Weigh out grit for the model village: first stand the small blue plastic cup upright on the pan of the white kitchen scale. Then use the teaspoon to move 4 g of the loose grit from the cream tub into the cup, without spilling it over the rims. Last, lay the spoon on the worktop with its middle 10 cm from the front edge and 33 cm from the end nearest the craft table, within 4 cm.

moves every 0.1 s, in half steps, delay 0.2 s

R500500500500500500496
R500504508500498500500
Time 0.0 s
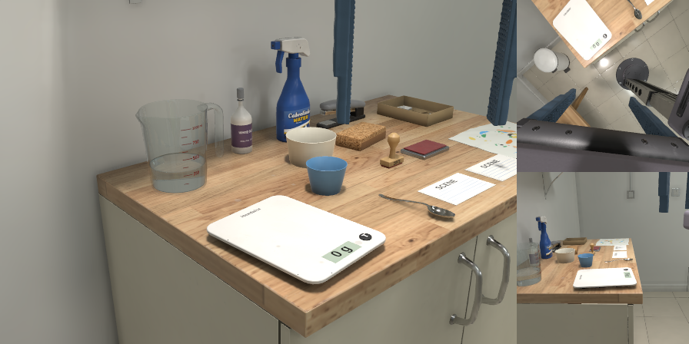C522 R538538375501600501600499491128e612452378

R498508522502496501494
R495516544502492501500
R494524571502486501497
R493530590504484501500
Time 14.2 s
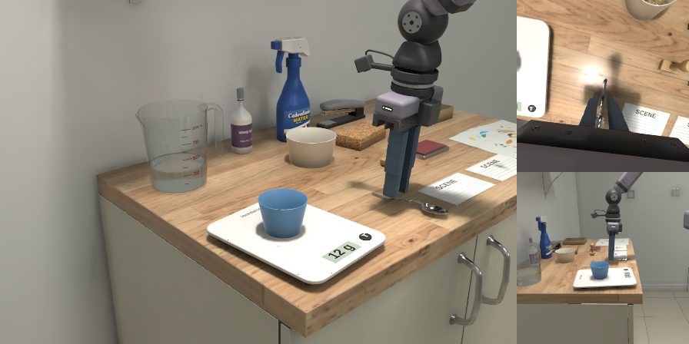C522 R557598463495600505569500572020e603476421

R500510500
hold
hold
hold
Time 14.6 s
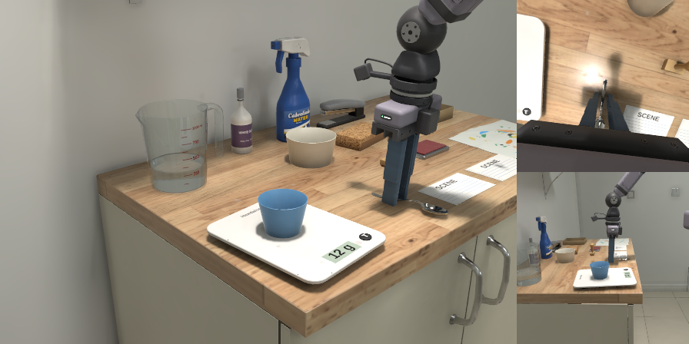C522 R557601463495600505569500572020e602478422

R500500500499500502480
hold
hold
hold
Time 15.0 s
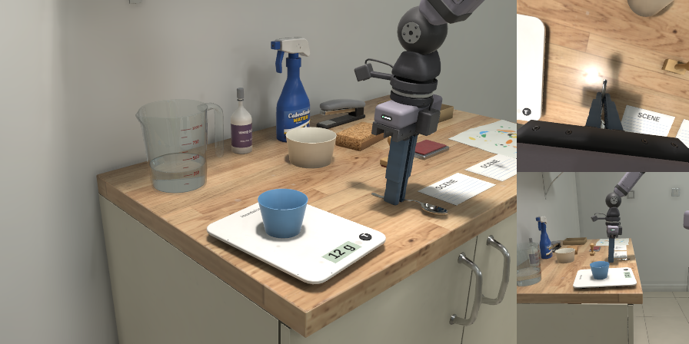C522 R557601463494600505569501572007e602478422

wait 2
R500486500502500501500
R498468499505498504500
R491444504508494509500
R484428512509492513500
R470424533512490516500
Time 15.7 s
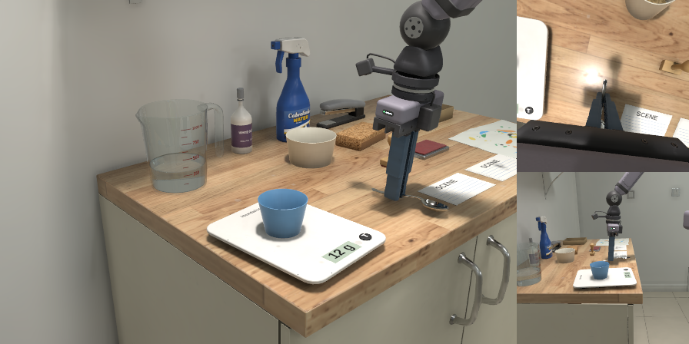C522 R556598463493600506569500573007e603475420

R454430551515486519500
R444438565517486520500
R439444572519486522500
R438454576519486522500
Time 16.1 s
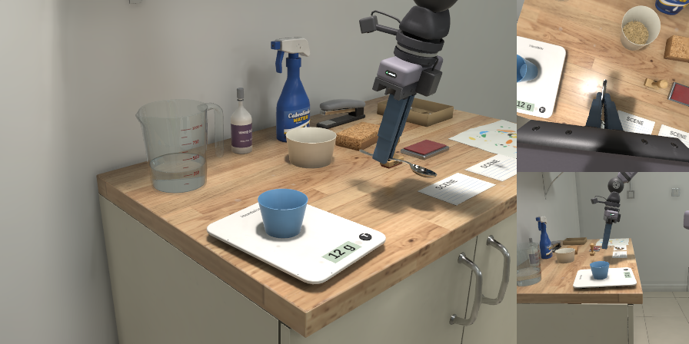C522 R550582470480597514562501578007e608468417

R440466576519486522500
R440476576517488522500
R440478576517488520500
R440480576517488520500
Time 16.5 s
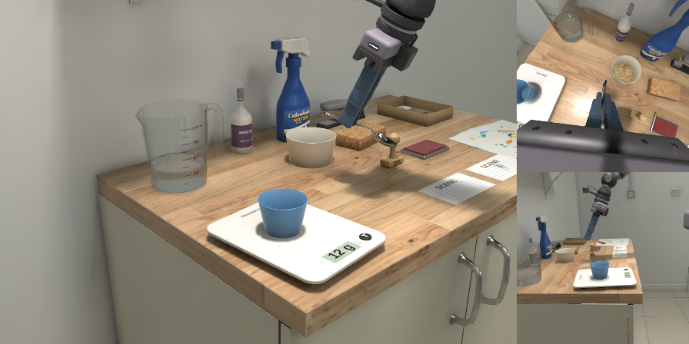C522 R536572486464590523553500585007e609471421

R443482575517488520500
R446486572517488522500
R449490566517488522500
R458498559515488519500
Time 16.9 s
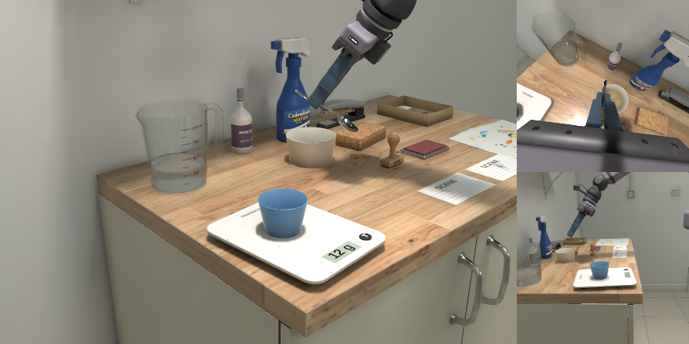C522 R525569500451582529547497588007e606481428

R463504548514490517500
R473506534509494511500
R484504520506496508500
R493502508
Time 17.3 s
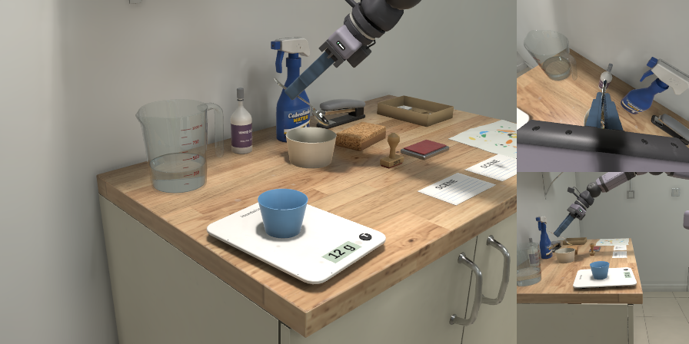C522 R514567515436569533538492592007e605494435

hold
hold
hold
hold
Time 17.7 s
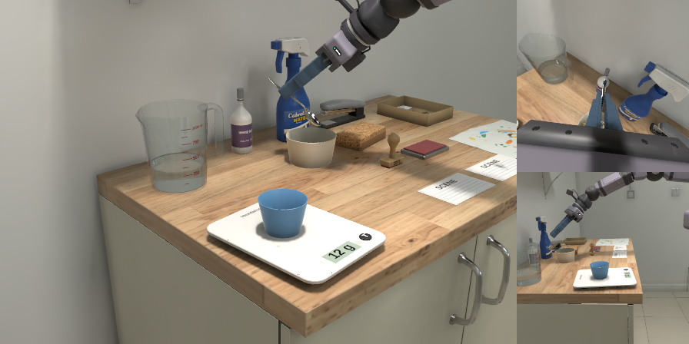C522 R512568518433566533537491592007e605499436

R496506501501498502500
R491514502500498506500
R487526502499496512500
R484532504499494516500
R491536504501492519500
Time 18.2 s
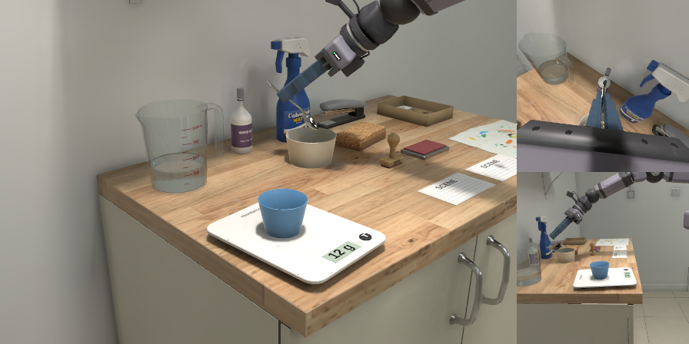C522 R511570518431565533536492593007e605501437

R496534501500492521500
R502530499499492518500
R509526498499494512500
R511520499
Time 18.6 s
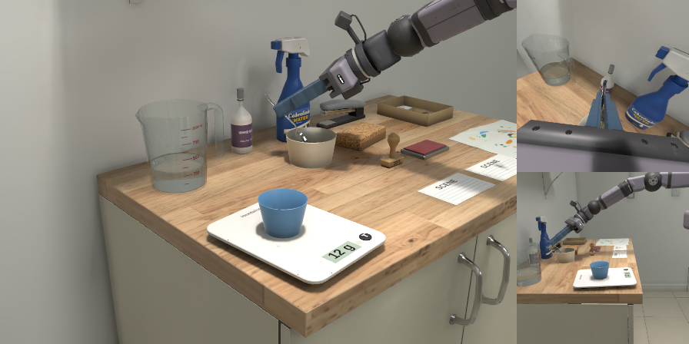C522 R509577518421555528532497595007e606510439

R512516495499500496500
R514512494498502487500
R514510494496502484500
R514508496496502484500
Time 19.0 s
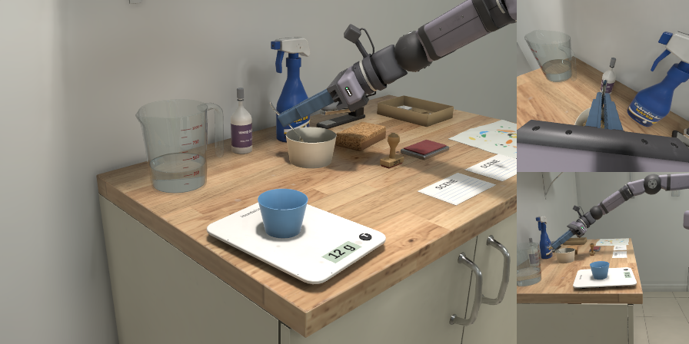C522 R511582517419553526530499595007e608513441

R514508496498502485500
R512506495498504485500
R510502495499504483500
R505496497501504484500
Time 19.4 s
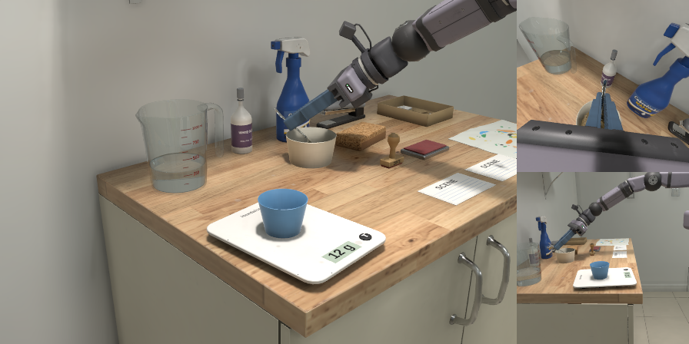C522 R514584516426562526531497595007e607510440

R502488501503506484500
R499480502502506486500
R498476501501506488500
R499474502501504490500
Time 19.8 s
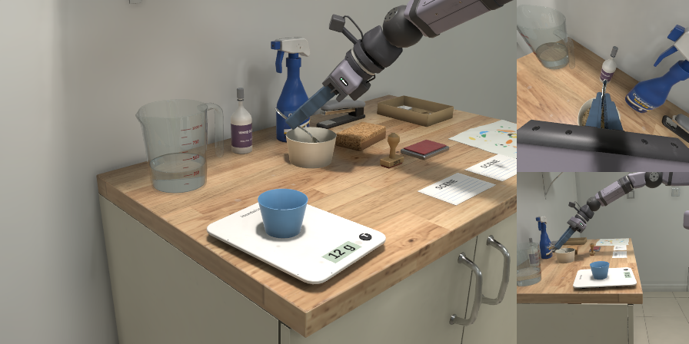C522 R515582516435570529534493594007e605506438

R498470501502504492500
R496468499502502494500
R496466499499500496500
R498472501499500498500
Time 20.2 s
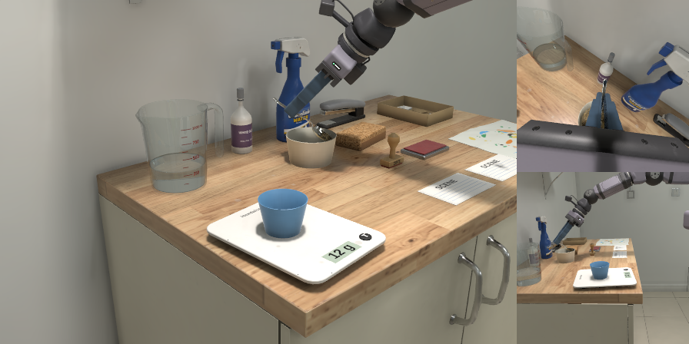C522 R515576516441574532537489592007e603504436

R498482501499500498500
hold
R498498499
hold
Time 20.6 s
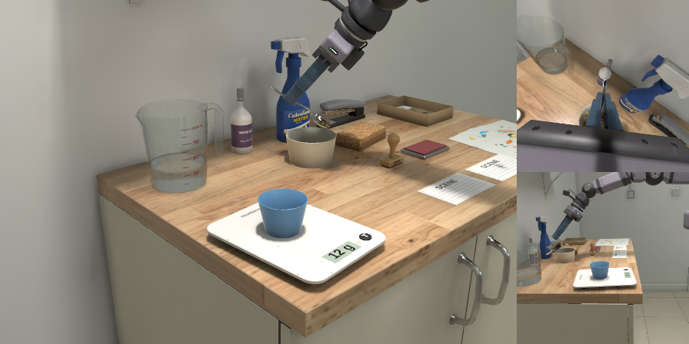C522 R514571517443576532537489592007e602504436

R500500500
hold
R498502499501500502500
R494504500500498506500
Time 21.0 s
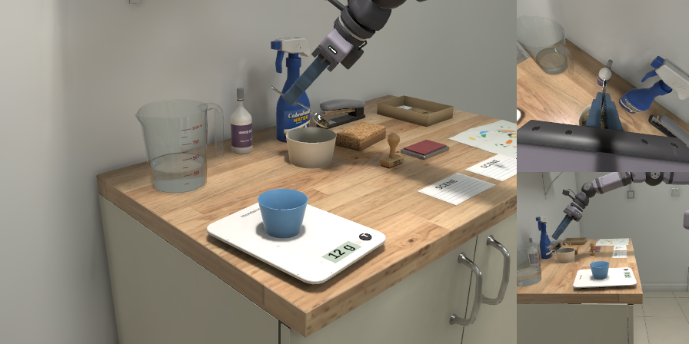C522 R514571517443576532536489592007e602504436

R489506503502496513500
R481512507501496523500
R479518508502496530500
R481524507502492530500
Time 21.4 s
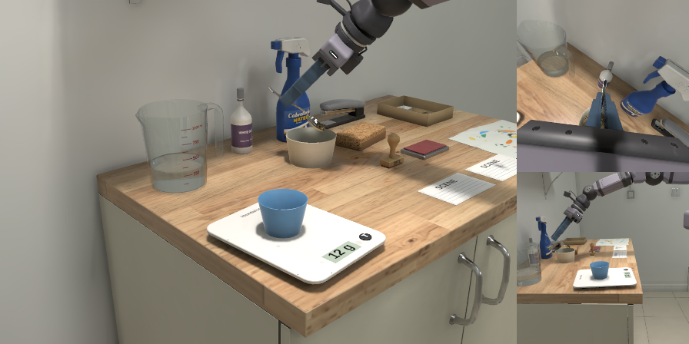C522 R512572517437571531535490593007e603504436

R488524507502492528500
R499526504501492525500
R506526500501492519500
R511522497
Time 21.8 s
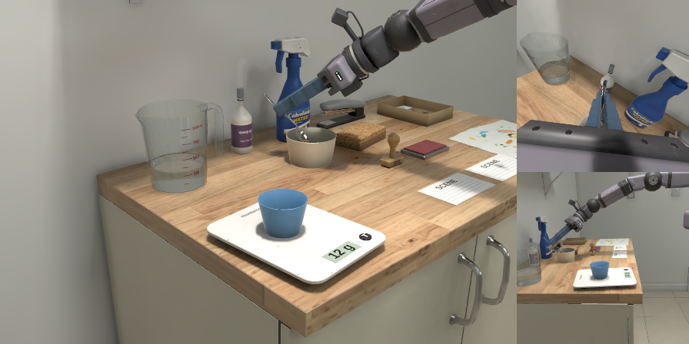C522 R509577518424558529533496594007e605510439

R510516495498498499500
R512512495496502491500
R514512494498502485500
R514510494499502483500
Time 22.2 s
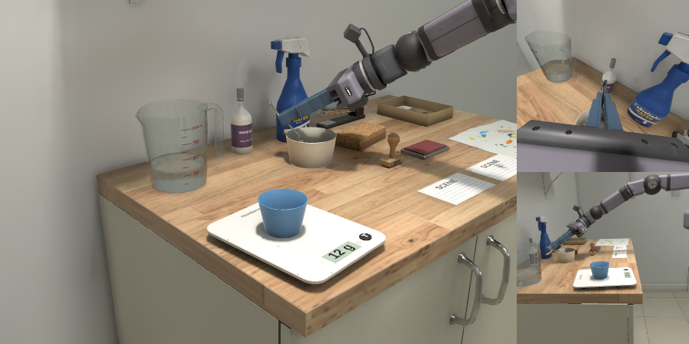C522 R511582517418552526529499596007e608514441

R514508494497504482500
R514506496496504484500
R511500497498504485500
R507496498501504484500
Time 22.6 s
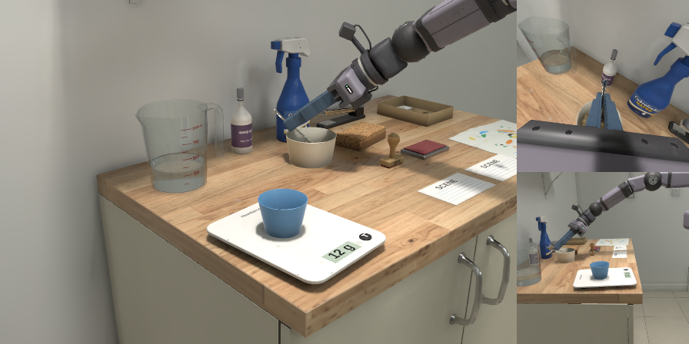C522 R514584516426562526532497595007e607509440

R501488498503506484500
R498480499502506486500
R498478499501504488500
R499474504501504490500
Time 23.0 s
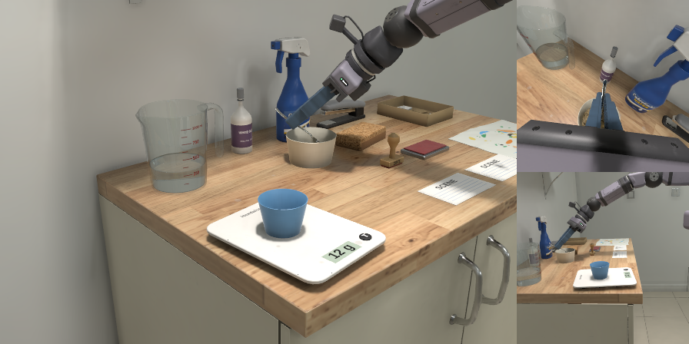C522 R515582516435570530535493594007e605506438

R497470503501504490500
R496466501
R496466499501502496500
R498472501
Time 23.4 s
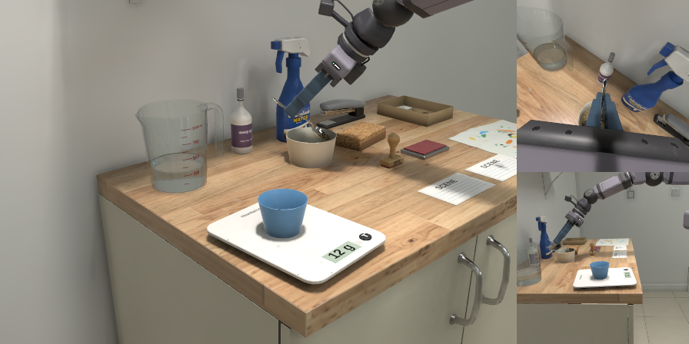C522 R515577516441574532536489593007e603504436

R498480501499500498500
hold
hold
hold
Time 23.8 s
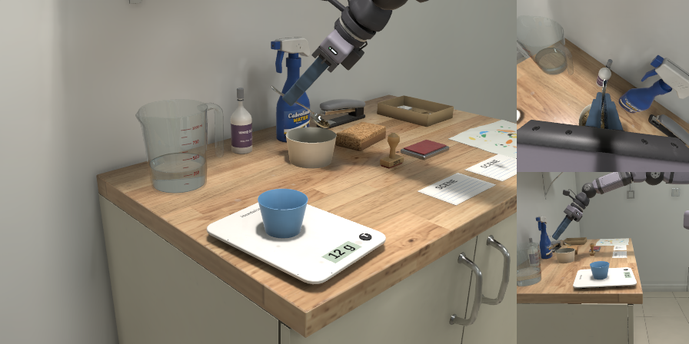C522 R514571517443576532537488592007e602503436

hold
hold
R498498493500498500500
R494496484499496498500
